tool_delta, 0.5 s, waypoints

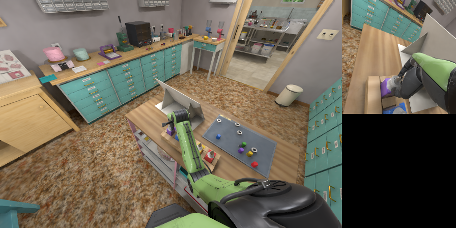R 1 592 464, 0 100 0, -27 0 96, 17, tips 17 24 124, 15 68 125, 7 44 70, -11 42 62. Base. Head -17 46. Camera 709, 0 72 70, 100 0 0

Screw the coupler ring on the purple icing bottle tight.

R500500500500500500495t480505500i519496500m500500500r500500500 B500500500
